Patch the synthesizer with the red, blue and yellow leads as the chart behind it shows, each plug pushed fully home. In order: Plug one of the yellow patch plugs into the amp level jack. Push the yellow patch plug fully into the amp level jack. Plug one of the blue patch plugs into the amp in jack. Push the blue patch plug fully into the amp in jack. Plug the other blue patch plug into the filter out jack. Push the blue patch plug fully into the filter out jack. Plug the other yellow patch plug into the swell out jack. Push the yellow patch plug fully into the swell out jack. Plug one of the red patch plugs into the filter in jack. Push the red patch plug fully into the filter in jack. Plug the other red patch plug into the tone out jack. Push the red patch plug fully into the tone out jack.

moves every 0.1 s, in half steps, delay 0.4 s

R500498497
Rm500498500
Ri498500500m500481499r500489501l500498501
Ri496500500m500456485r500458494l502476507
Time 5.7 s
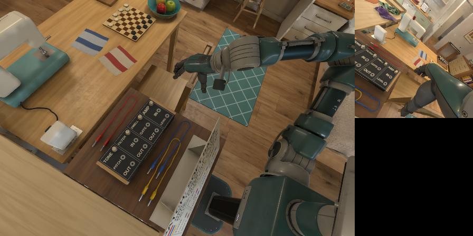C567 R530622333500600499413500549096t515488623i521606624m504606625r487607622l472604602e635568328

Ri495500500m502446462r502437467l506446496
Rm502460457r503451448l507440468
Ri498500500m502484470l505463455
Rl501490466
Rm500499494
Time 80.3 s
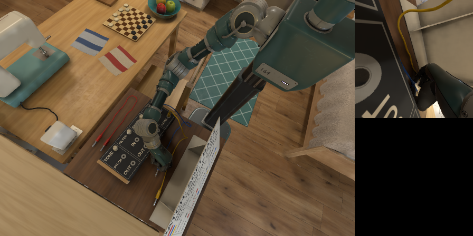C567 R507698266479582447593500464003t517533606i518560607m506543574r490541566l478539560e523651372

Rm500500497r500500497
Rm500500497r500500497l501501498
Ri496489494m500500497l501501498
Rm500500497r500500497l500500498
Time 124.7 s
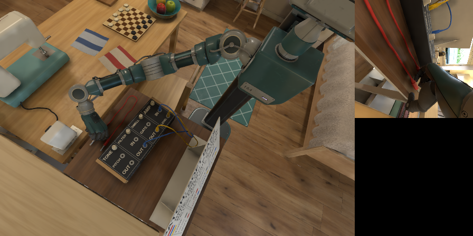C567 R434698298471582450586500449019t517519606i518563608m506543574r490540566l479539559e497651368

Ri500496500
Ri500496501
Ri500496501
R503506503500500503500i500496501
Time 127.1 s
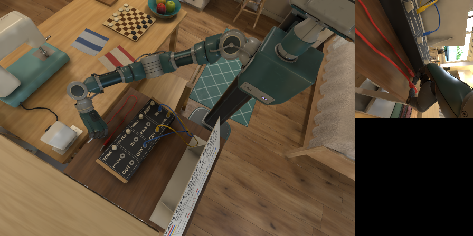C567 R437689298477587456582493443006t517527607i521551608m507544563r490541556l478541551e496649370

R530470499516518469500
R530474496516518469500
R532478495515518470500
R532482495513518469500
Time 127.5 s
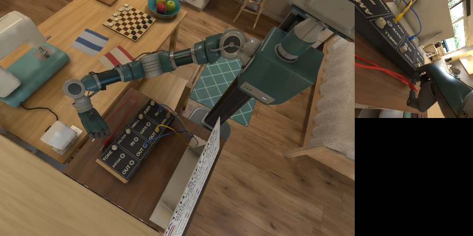C567 R443683298492595468572484432006t516527606i522550607m507545563r490543556l478541551e495648369

R533486497515518468500
R533486497516518469500
R533486497516518469500
R533486497516516469500
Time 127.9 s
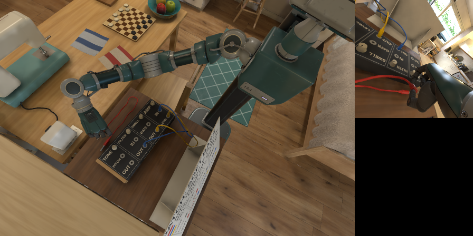C567 R450678298510597479558478421006t516527606i522550607m507545563r490543556l478541551e495648368

R533488494516516469500t502502499i499494496
R533488494515518470500
R533490497513518469500e503506507
R534488498515518468500
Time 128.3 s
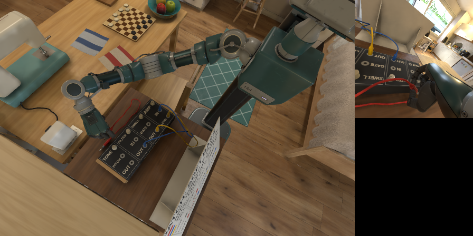C567 R457675297530595488541476412006t516527606i522550607m507545563r490543556l478541551e496648367

R533488497516518469500
R533488497516518469500
R533490497516518469500
R534490498516518469500t503503498i497494496
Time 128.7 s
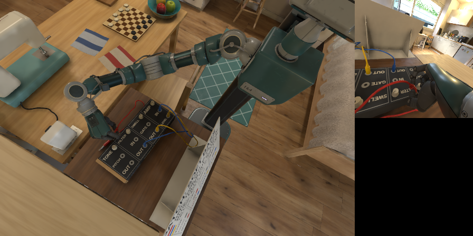C567 R463673296549587493525478406006t517527607i524550607m507545563r490543556l478541551e496650368

R535490495515518470500
R536492497515518470500
R536494497515516470500t500503498i501494497
R535498495511514476500
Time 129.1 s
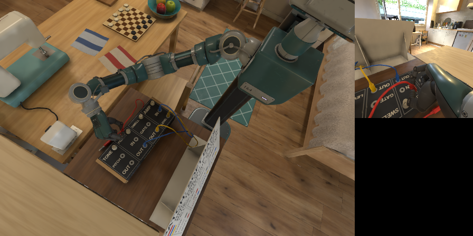C567 R470670295566575495508486401006t517527607i524550607m507545563r490543556l478541551e498653370

R532506495508510481500
R526508497506506488500
R519508498503504495500
hold
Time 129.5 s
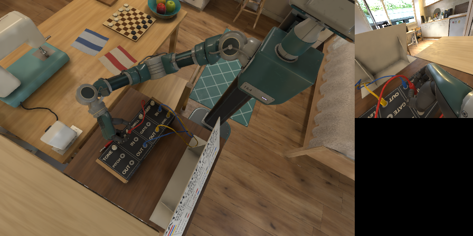C567 R478668294580560493494496400006t520527607i519551607m507545563r490543556l478541551e501657373

hold
hold
R503498500500500500500
hold
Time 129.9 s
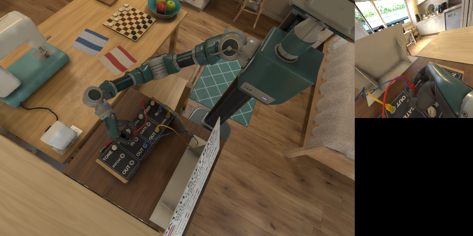C567 R482670293584554491489500401006t519527607i519551608m507545563r490543556l478541551e503659375

Rt498502498i501493496
hold
hold
hold
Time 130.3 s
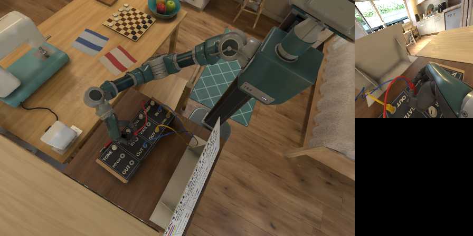C567 R482670293584554491489500401006t519527607i519551608m507545563r490543556l478541551e503659375

hold
hold
hold
R503502497
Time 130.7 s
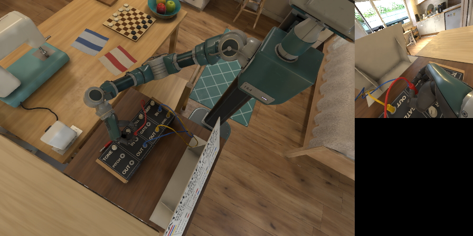C567 R482670293584554491489500401007t518526607i519551608m507545563r490543556l478541551e503659375

R505506496
R507510492
R507514489
R505516491
